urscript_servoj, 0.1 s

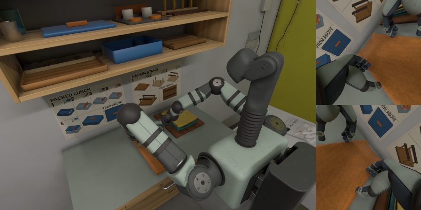R joints 115 -2 57 89 46 10 -6, 544 69 52, -2 10 -99, 98 18 -1, 51, tips 13 8 104, 18 71 105, 3 71 105, -10 72 102. L joints 137 21 8 109 2 5 -24, 549 210 52, -2 -10 -100, -98 17 0, 51, tips 13 -8 104, 17 -71 105, 3 -71 105, -10 -72 102. Torso joints 665. Base. Camera -160 466 800, 72 -42 -55, -53 -84 -6
servoj([2.0066, -0.0270, 1.0005, 1.5453, 0.8064, 0.1750, -0.1082]) # right
rq_move(93) # right
set_thumb([0.013, 0.008, 0.104]) # right
set_index([0.018, 0.071, 0.105]) # right
set_middle([0.003, 0.071, 0.105]) # right
set_ring([-0.010, 0.072, 0.102]) # right
servoj([2.3847, 0.3668, 0.1409, 1.8972, 0.0312, 0.0944, -0.4104]) # left
rq_move(95) # left
set_thumb([0.013, -0.008, 0.104]) # left
set_index([0.017, -0.071, 0.105]) # left
set_middle([0.003, -0.071, 0.105]) # left
set_ring([-0.010, -0.072, 0.102]) # left
set_torso([0.665])
set_base([0.000, 0.000, 0.0000])

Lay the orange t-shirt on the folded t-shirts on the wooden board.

servoj([2.0027, -0.0283, 0.9981, 1.5438, 0.8039, 0.1778, -0.1088]) # right
rq_move(92) # right
set_ring([-0.010, 0.071, 0.102]) # right
servoj([2.3788, 0.3671, 0.1411, 1.8958, 0.0295, 0.0987, -0.4117]) # left
set_ring([-0.010, -0.071, 0.102]) # left
set_base([0.000, 0.000, 0.0002])
